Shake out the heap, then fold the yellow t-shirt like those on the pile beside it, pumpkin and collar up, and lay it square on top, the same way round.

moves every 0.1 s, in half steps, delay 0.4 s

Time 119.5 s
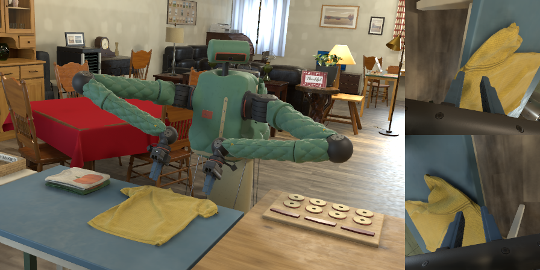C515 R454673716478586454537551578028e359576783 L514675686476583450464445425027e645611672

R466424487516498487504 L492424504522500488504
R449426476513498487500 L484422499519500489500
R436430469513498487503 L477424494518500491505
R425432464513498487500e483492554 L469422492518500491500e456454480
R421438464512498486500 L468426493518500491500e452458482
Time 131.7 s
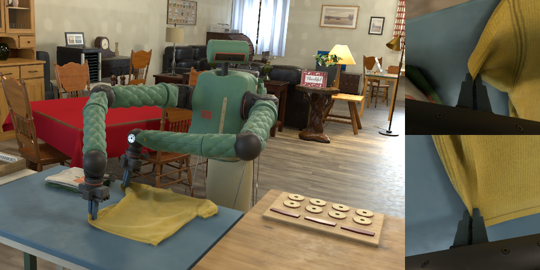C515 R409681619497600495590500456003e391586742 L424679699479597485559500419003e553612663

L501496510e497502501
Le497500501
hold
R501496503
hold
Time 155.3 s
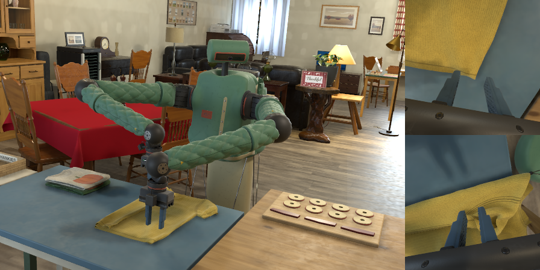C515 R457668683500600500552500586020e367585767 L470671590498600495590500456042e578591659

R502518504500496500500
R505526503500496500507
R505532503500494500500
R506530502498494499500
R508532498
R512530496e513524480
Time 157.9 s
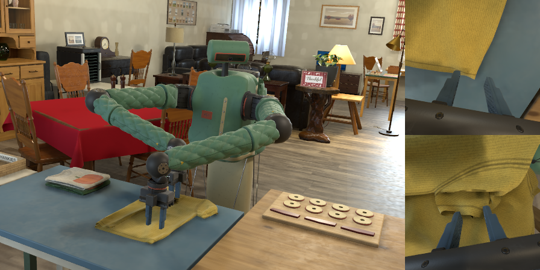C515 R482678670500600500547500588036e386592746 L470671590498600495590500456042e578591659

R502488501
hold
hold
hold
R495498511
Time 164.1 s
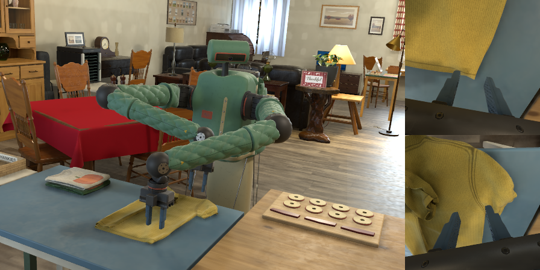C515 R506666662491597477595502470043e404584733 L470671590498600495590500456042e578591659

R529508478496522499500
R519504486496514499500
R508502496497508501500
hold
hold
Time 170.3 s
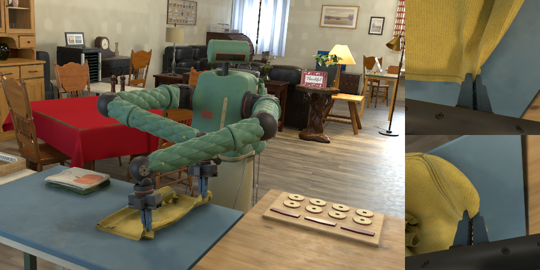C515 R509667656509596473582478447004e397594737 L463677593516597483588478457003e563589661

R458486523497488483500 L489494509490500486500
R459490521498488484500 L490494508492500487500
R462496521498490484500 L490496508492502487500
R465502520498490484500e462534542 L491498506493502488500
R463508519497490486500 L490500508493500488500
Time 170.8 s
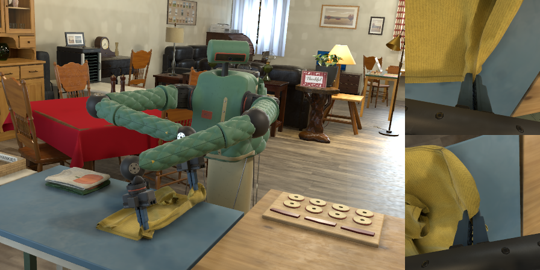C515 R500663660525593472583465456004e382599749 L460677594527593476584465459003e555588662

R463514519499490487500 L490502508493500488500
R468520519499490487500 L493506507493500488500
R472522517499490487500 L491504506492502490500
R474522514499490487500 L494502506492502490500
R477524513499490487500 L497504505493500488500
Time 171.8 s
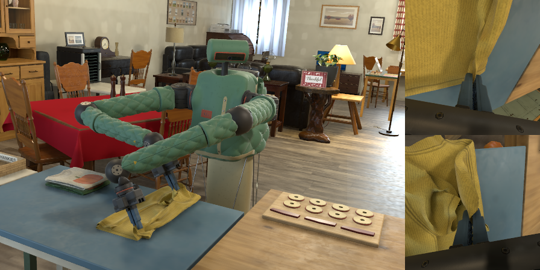C515 R482670669551583477578444472004e365616771 L455679597545582464574444464003e540589667

R495514504500494493500e501524506 L500500500497500493500
R499508502501496496500 L502498501498500496500
L503498502
hold
hold
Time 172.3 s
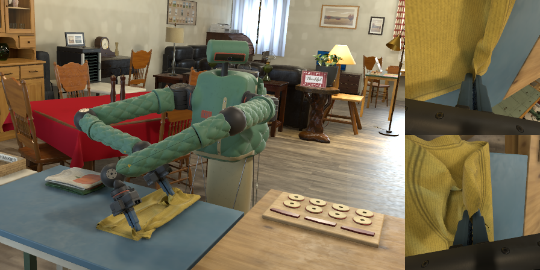C515 R478677671560577481574437478004e363624777 L454681598550577460570437466003e534590669

hold
hold
hold
R504498501 L504498501
R507498500
hold
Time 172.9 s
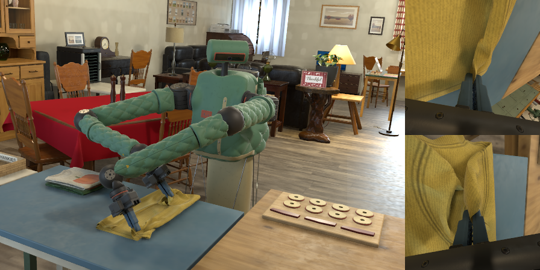C515 R478678671562577482574436479004e363625777 L454681598551576459569436467003e534590669

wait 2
R498500503 L501498503
R495502504 L497498505
R494502506 L494500506
R494500506500500500514 L494498506500500500515
R498496503 L498494503
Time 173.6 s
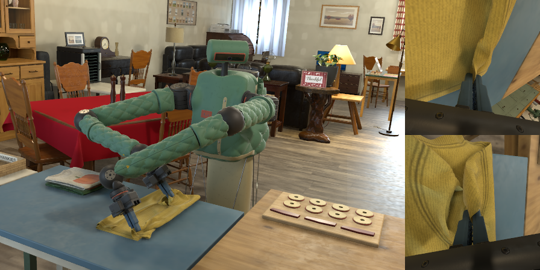C515 R478678670562577482574436479004e363625776 L454681598551576459569436467003e534590669

R501492503 L501490503
R502490501 L501490503
R499492502 L501492503
R499494502 L501494503
hold
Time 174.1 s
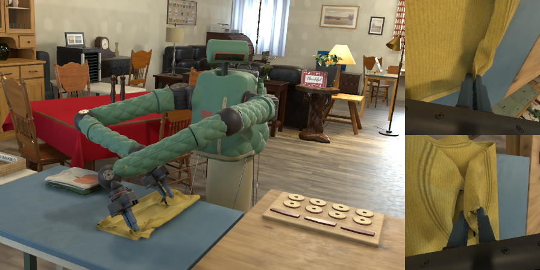C515 R476678671562577482573436478018e362625778 L452681598551576460569436467018e533590669

R498496503 L499496504
R494496506 L494496506
R486496510 L486494510
R479494513 L479492513
R474488514 L473488516
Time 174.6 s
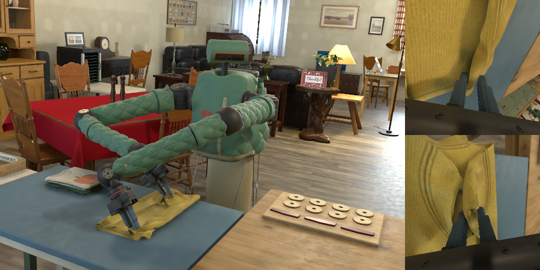C515 R476677672562577482573436478018e362625778 L452680599551576460569436467018e532590669

R473484516499500502503 L472484517500500500503e454516522
R477480513501500503500 L478480514501500503500e467512517
R486476510501500506507 L486472510502498508508e483510508
R487464508503500514500 L492460509506494516500e502500501
R481456511506500521506e500454486 L491448513507492522505
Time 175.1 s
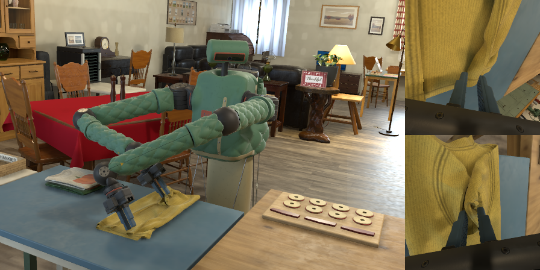C515 R471676674562577482574436478018e359624784 L446679601551576460569436467018e527590672

R473444511506500521500e499442487 L494438516508492524500
R470446516507500522500 L502438516511494524500
R468448512506502523500 L510442514513496521500
R466450508506502523504 L518448512514500519504
R463450502506504523500 L529448510514502519500
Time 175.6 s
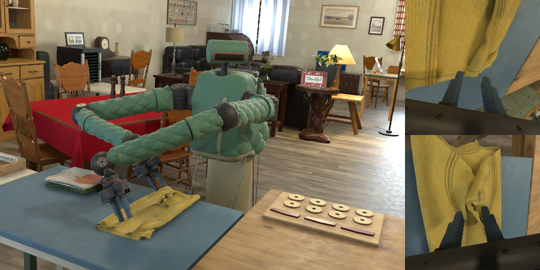C515 R465668677553583484580444477031e357613784 L442670604544583464577445467031e533583670

R461454498506504523500 L539446509512502518500
R458454494504504522500 L551448510512502518500e569488483
R455454489504504522504 L561452509514502519504e576490483
R452454485506504523500 L571452509514502519500
R448454480505504525500 L581454508514502519500
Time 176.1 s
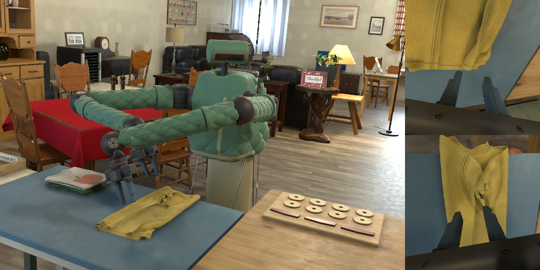C515 R455655679536592488588462472035e357600783 L446656607528592475586464463035e550576665

R447456474505504525500e516460477 L592458506514502519500
R447460472504504522504e519458474 L600460504514502519504
R443462469504504522500 L610460504512500518500e618510499
R445466471504504522500 L606468506512500515500e608514504
R458472477503504517500 L586474504509502511500e579512504
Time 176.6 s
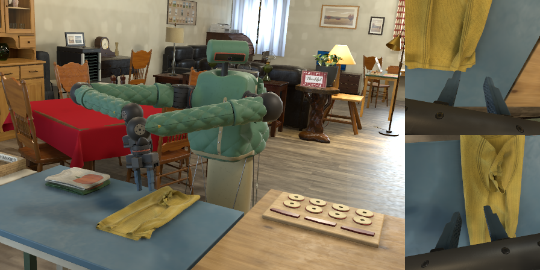C515 R443644675517598491593481468039e358588781 L463644609512598485589482458039e578572661

R473484487502502511500 L558484503507502507500
R483492493 L528492502
hold
hold
hold
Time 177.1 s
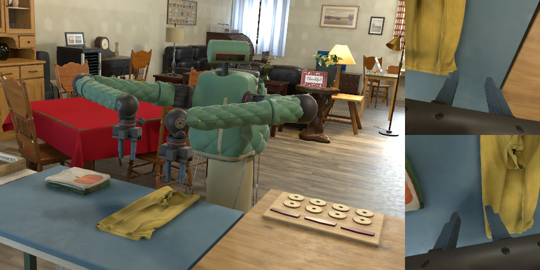C515 R430637668500600495593498464043e362579778 L487637610499600494590498456043e606572663

hold
hold
R499496504 L501496503
L498496503
hold
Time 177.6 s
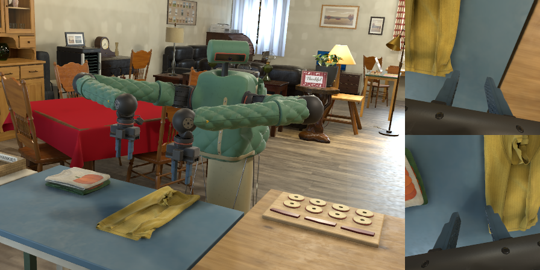C515 R428636667498600495593500464043e362579777 L489637610498600495590499456043e607572663

hold
R501498503 L501496503
hold
R503498502500498500500 L499498502500502500500
R511500502500494500500 L494500501500506500500
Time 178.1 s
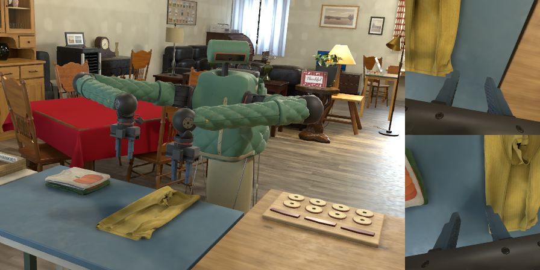C515 R428636667498600495593500464043e362579777 L489636610498600495590499456043e607572663

R522506503500488500500 L488506497500514500500
R535510502502480501500 L478512493499522502500
R544514503502474501500 L472518491499528502500
R549516502503470499500 L471518490499532502500
R547516502501470498497 L472518488500532500500e453524491
R547516502500470500500 L472520491500532500500e451520491
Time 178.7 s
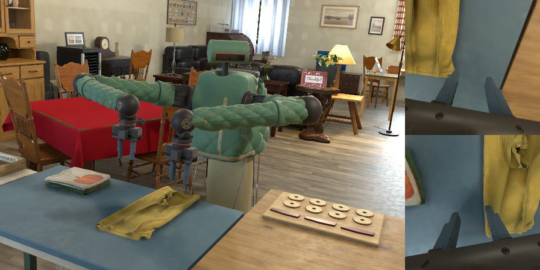C515 R432638667498600495596500472043e363580775 L487638609498600495585500448043e605574662

R547518502500470500500 L471520493499532502500
R544520503503470499500 L472518491499532502500
R545520501503470499500 L472518491499534502500
R543520500502470501500 L473520489500534500500
R542520502500470500500e525514466 L475520491498532499500
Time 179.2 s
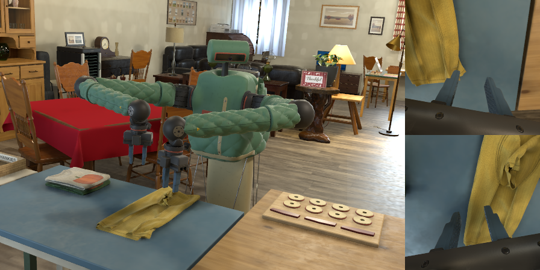C515 R444643667499600497600501498040e367582769 L479644606496600496568500426043e598578661

R541520503500470500497 L472518491497532501500
R538520504503470499500 L474520492499532502500
R537524503503470499500 L477520492499532502500e450524496
R538524501502470501500 L475520491500532500500e451526498
R535522502500472500500 L477518492500532500500e449528497
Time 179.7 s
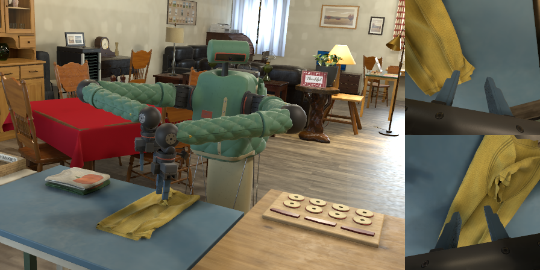C515 R455649667500600498597501525040e371585762 L472650603494600497543500410043e590583659

R534522503500470500500 L477520494502532501500
R532524502500470500500 L477520494503532502500
R532524502500470500500 L478520493504532501500
R533526501500470500500 L478522493503532499500
R531526501500470500500 L479522496503532499500
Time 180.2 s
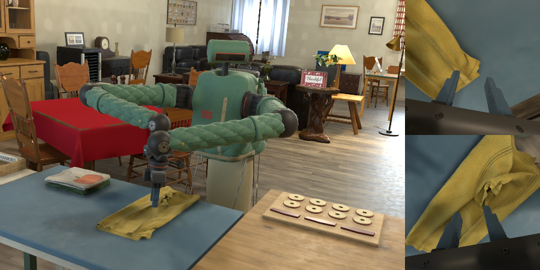C515 R465656667500600500587500550037e376589756 L466656600493600500515501401043e583587659

R529528503500470500500 L480520494504532501500
R528526502500472500500e523520477 L480520494504532501500
R528528502500470500500 L480520494502532501500e439530505
R524526499498470499500 L482518495502532501500e438526507
R525528502498472499500 L483518496504532501500e434528509
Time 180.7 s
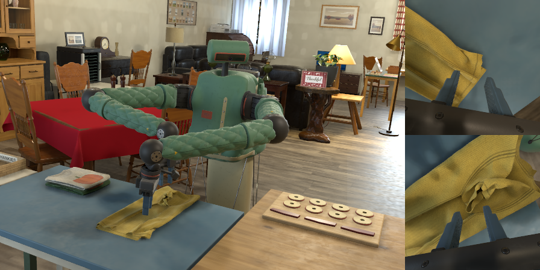C515 R472663666500600500570500571037e380593751 L461662597494600506487505401043e574593659

R519528503500476500500 L487520498503526499500
R513514502500482500500 L489510498502518501500
R506508502500490500500 L496504499500510500500
R502506504
R494508506
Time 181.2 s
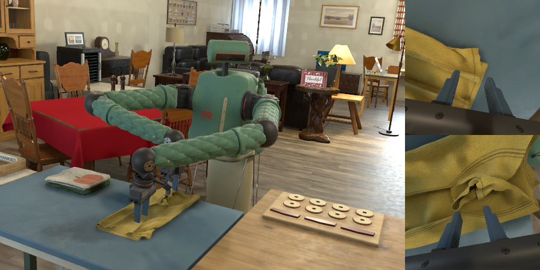C515 R479671666500600500551500586037e384597747 L456668596496599511460509409043e565597660

R487512508
R484516509
R484516509
R483514511
R482512512
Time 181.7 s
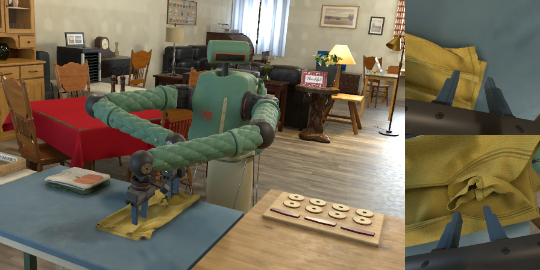C515 R479674667500600500547500588037e384599747 L456669595496599512456509411043e563598660

R481512511500500500497
R479512513500500500509
R479510513
R479508513
R482506509
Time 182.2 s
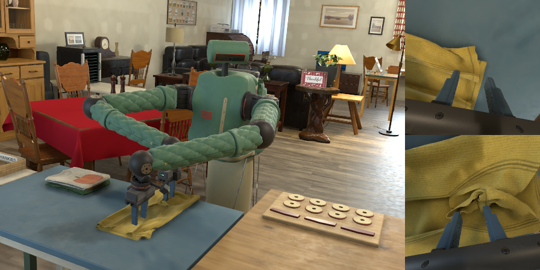C515 R474678669500600500547500588037e381601751 L456669595496599512456509411043e563598660

R486502507
R491492506e500498500
R497476505
R501464503
R501462503
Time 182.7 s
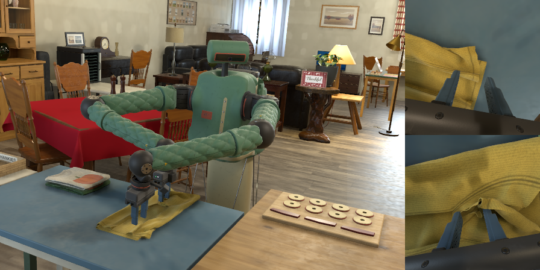C515 R469681671500600500547500588036e377603754 L456669595496599511456509411043e563598660

R499462502
R499462502
R499470502
R501484503
R501494503
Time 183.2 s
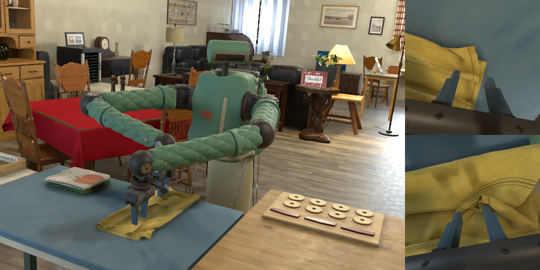C515 R469674671500600500547500588036e376598755 L456669595496599511456509411043e563598660

hold
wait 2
R487494494
R472488484498500499503
R449482468498500496500e491500511
R432478457498498496504
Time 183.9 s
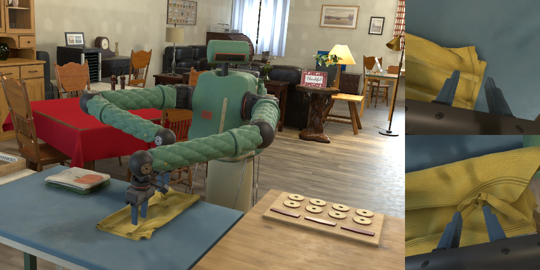C515 R469670671500600500547500588036e376597755 L455669595496599512456509411043e563598660

R420476444498498496500
R418478438496498495500
R422484436496498495500
R428488431498498496504e511512488
R438490427498498496500e520510477
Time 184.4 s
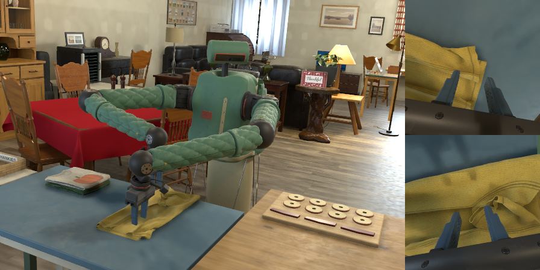C515 R457667664502600499546500589040e373595759 L455669595496599511456509411043e563598660

R442492421498498496500e529514467
R450498421e540524455
R456500418502500497500e551522445
R458504415505500496500e566526433
R458508415505500496500e575526427
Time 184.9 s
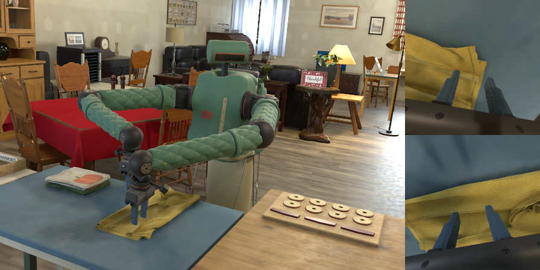C515 R438664646507600497544499590044e374597758 L455669595496599511456509411043e563598660

R460514416504500498500e584530424
R463516422504500498500e590530426
R473510439503500499500
R482510462502500501500
R494502484
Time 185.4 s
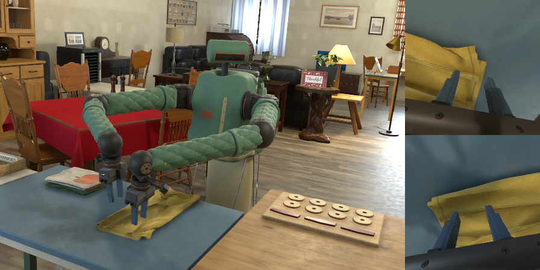C515 R426666624511599501544494590044e387600745 L455669595496599511456509411043e563599660

R498498496
hold
R501496503500500500500
R501496503
hold
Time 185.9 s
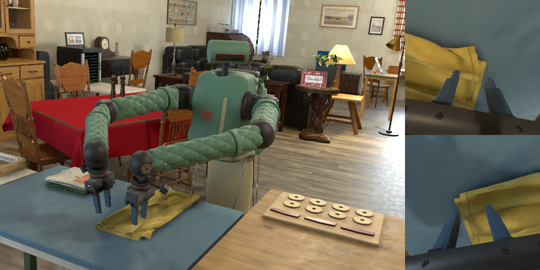C515 R420669612512599504544491590044e397602737 L456669595496599512456509411043e563598660

R501498503500500500517 L501496503500500500518
R501502503 L499500504
R502506501 L499506504
R502516501 L499516504
R501524498 L499524504
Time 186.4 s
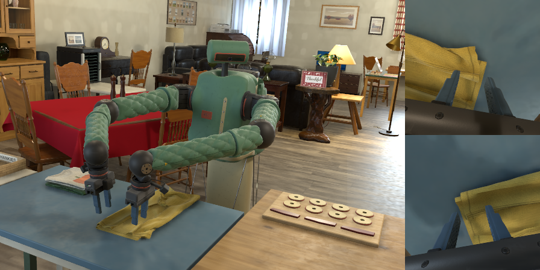C515 R421669612511599504543491590044e397602737 L456669595496599512456509411043e563598660

R500530500 L498528506
R500530500 L498530506
R501530503 L499530504
R501528503 L501530503
R501528503 L501528503e466526508
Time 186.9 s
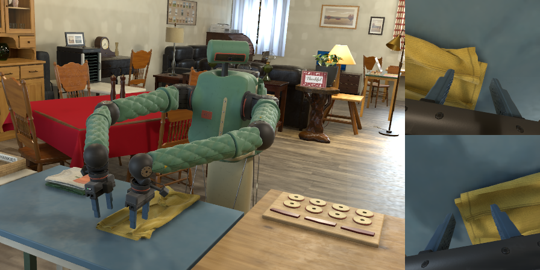C515 R421673612512599504543491590061e398606736 L455673596496599512456509411061e563601660

R501528503 L501526503
R501520503 L501518503
R499510504 L501512503
R501502503
L501500503
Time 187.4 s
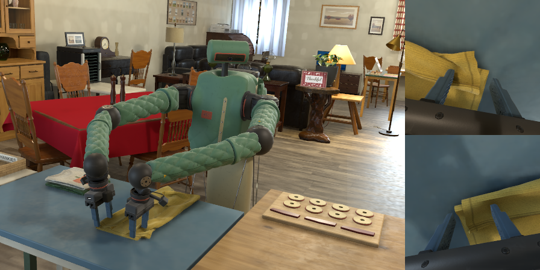C515 R421682611512599504543491590061e400610735 L455682596496599512456509411061e562605660

hold
hold
R501498506500500500493 L501500506500500500492
R503498509500500500485 L503500507500500500485
R505498511 L505500511
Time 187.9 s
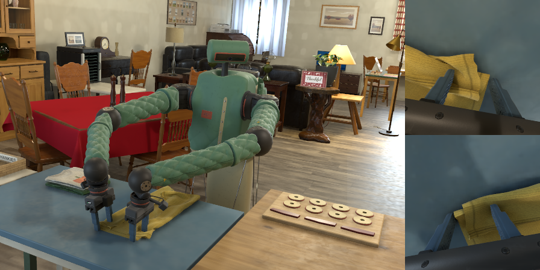C515 R421684611511599504544491590061e400611735 L455684596496599511456508411061e562606660

R504498512500500500481 L506498513501500498490
R502498511e517508492 L504498512
R502498511498500499490e516508487 L502498511500500500490
R503496509498500499490 L503498509500500500490
R503498509500500500492 L505498511500500500493
